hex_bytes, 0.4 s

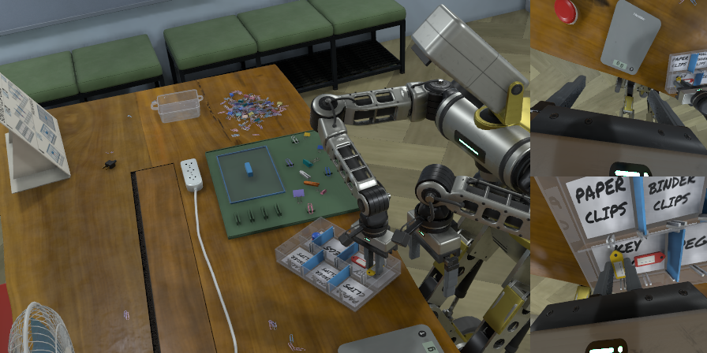R 150 1209 1288, 0 100 0, -69 0 73, 20. L 226 957 995, 0 100 0, -37 0 93, 110. Base. Camera 1238, -6 57 82, 99 10 0

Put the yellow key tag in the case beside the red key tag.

7FF7FC86F7FF7FB7FDAEA800800800800800800000800800800
